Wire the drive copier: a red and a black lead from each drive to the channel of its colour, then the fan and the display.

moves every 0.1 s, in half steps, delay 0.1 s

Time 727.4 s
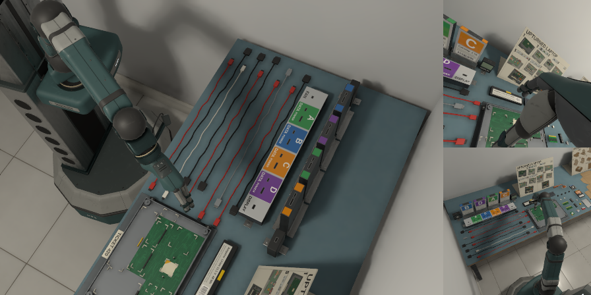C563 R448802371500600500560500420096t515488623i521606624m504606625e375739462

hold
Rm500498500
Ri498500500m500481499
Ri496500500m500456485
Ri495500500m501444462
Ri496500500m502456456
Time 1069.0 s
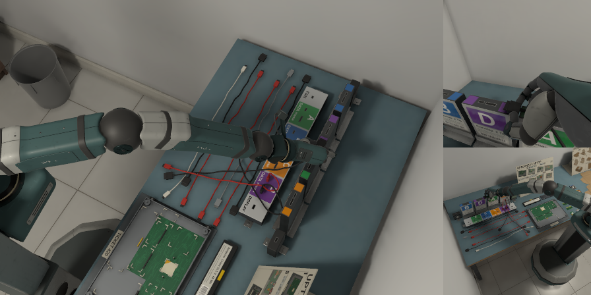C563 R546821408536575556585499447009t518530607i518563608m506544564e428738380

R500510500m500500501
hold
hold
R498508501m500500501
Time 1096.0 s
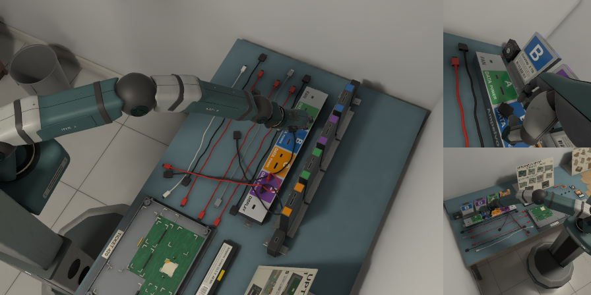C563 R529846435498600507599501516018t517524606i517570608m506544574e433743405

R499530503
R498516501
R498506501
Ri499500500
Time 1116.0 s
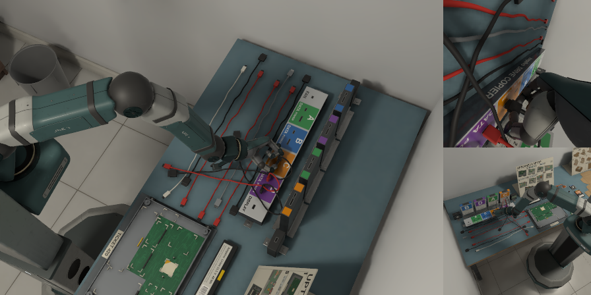C563 R518844406572551453546515587008t517530607i518562609m506545563e433730398

R499506503505502497500
R497508499509504495500
R499508498507504496500
hold
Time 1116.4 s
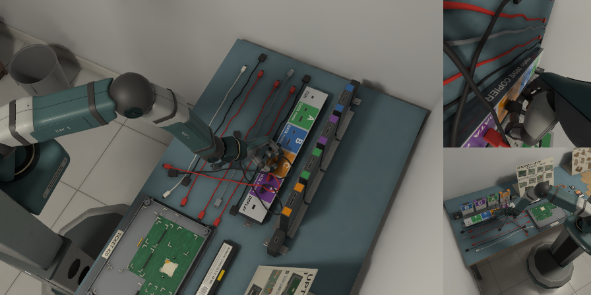C563 R518845406572551454548510587008t516530607i518562609m506545563e433731398

hold
R499506498505504497500t503511495i502488494
R499506498510506494500t504515493i503485492
R499506498512506493500i503484491
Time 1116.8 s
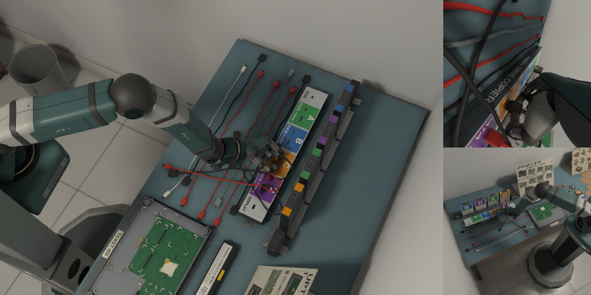C563 R518845406572552454550506586008t516530607i518562608m506545563e434732398

R499506498512506493500
R499508498512506493500
R499508498510504494500t503515492
hold
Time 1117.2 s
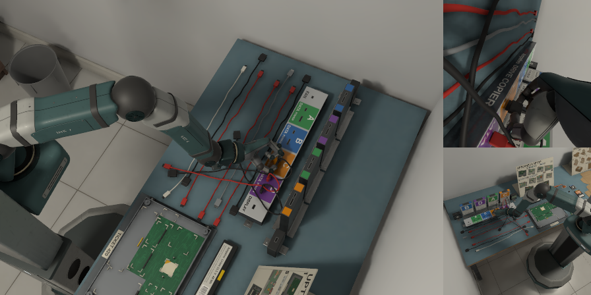C563 R518845405573552456553496584008t515530607i518562608m506545563e434734398

R499508498502502499500
hold
hold
R500506500500500500500
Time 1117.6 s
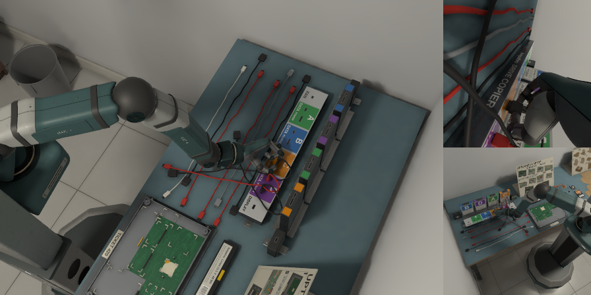C563 R518845405573552456554495584008t515530607i518562608m506545563e434734398

R500508500502500499500t505521489i504479488
R499510498503502498500t505523487i504478486
R499514498503502498500i505478486
R497516499503502498500
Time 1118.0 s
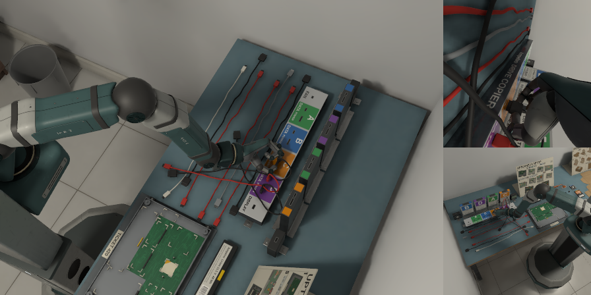C563 R518845405574552457555492583008t514531607i519561608m506545563e434735397

R497516499
R499516498
R499516498501500502500
hold
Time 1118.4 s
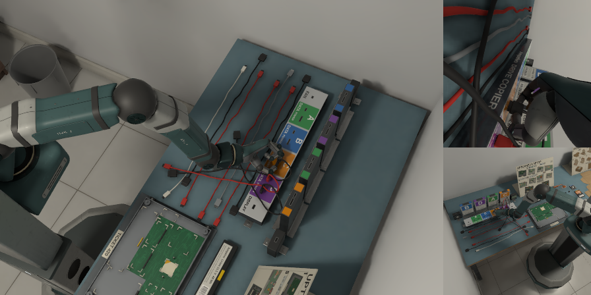C563 R518846405574552457555491583007t513531607i518562607m506545563e434735397

R497514499500500500500
hold
hold
R496516500t508526484i506475484
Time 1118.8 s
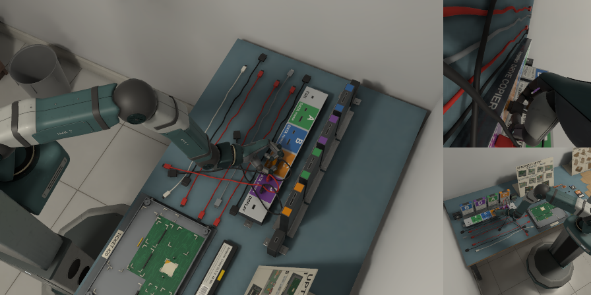C563 R518846405574552457555490583007t513531607i518562607m506545563e434735397

R494518501500500500500t508527483i506474483
R491520501502500499500
R489524502
R491524501501500502500
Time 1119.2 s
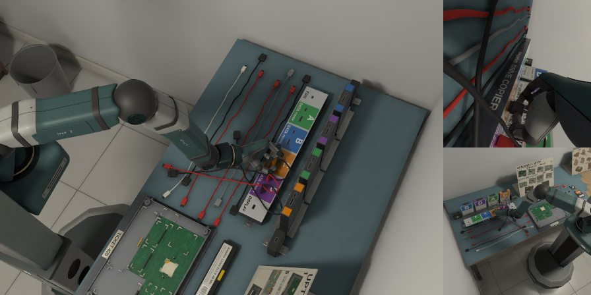C563 R517846405575551457555488583007t512531606i518562608m506545563e434736397

Ri506474482
hold
hold
R491522501
R489526502
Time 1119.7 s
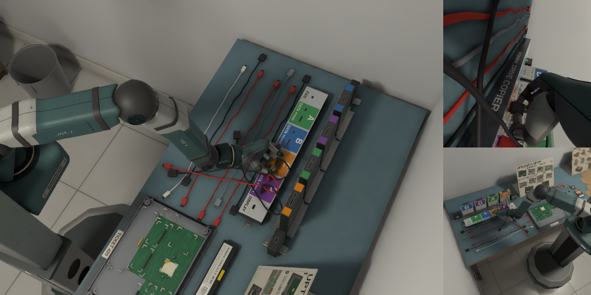C563 R517846405574552457555488582007t511532606i518562608m506545563e434736397

R488526503
hold
R492520503
R494516501
